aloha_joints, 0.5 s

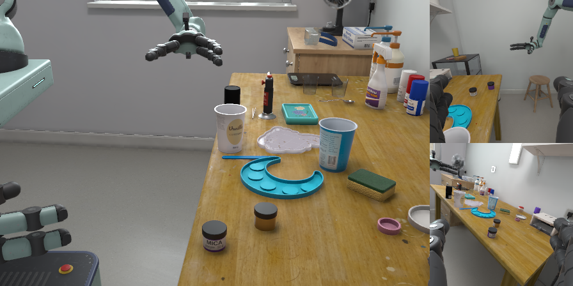R joints 66 44 -10 91 28 120 -118, 440 -585 221, 77 64 -7, 64 -75 17, 152, tips 0 -92 177, 15 90 178, -15 90 178. L joints 23 53 6 92 30 93 -82, 604 101 265, -1 -100 -7, -100 1 -1, 152, tips 0 92 177, 15 -91 178, -15 -91 178. Torso joints 539. Camera 683 -1064 527, 0 91 -41, 100 0 0
[0.394, 0.917, 0.105, 1.614, 0.519, 1.619, -1.438, 1.00, 0.000, 0.092, 0.177, 0.015, -0.091, 0.178, -0.015, -0.091, 0.178, 1.158, 0.773, -0.181, 1.595, 0.489, 2.087, -2.051, 1.00, 0.000, -0.092, 0.177, 0.015, 0.090, 0.178, -0.015, 0.090, 0.178, 0.539]

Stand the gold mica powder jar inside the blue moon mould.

[0.394, 0.918, 0.105, 1.612, 0.519, 1.619, -1.438, 1.00, 0.000, 0.092, 0.177, 0.015, -0.091, 0.178, -0.015, -0.091, 0.178, 1.078, 0.734, -0.239, 1.683, 0.605, 1.980, -1.996, 0.92, 0.000, -0.082, 0.177, 0.015, 0.079, 0.178, -0.015, 0.079, 0.178, 0.539]
